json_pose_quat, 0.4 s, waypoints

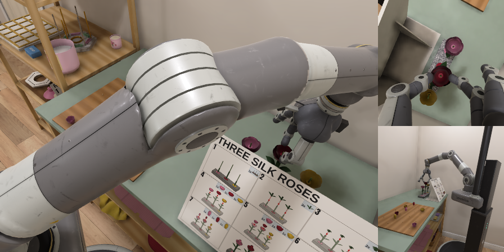R 701 -2 211, -15 15 -98, 65 76 2, 35, tips 0 -30 176, 30 100 174, 0 28 178, -30 95 177. Camera 268 -271 764, 31 60 -74, 91 -42 3
{"arm": {"position": [0.701, -0.002, 0.211], "rotation": [0.096, -0.342, -0.934, -0.047], "gripper": 0.035, "thumb": [0.000, -0.030, 0.176], "index": [0.030, 0.100, 0.174], "middle": [0.000, 0.028, 0.178], "ring": [-0.030, 0.095, 0.177]}}

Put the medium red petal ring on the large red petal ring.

{"arm": {"gripper": 0.023, "thumb": [0.000, -0.027, 0.175], "index": [0.030, 0.100, 0.175], "middle": [0.000, 0.024, 0.177]}}
